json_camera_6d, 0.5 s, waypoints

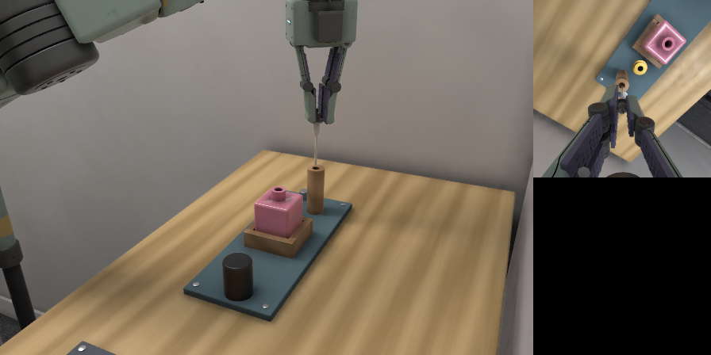R 73 -98 708, 2 91 42, -98 10 -16, 9. Camera 388, -2 -91 -42
{"arm": {"position": [0.073, -0.098, 0.708], "rotation": [0.181, 0.410, -0.894, -0.983, 0.095, -0.156], "gripper": 0.009}}

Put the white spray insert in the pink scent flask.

{"arm": {"position": [0.028, -0.092, 0.641], "rotation": [0.008, 0.420, -0.907, -1.000, 0.022, 0.001], "gripper": 0.006}}
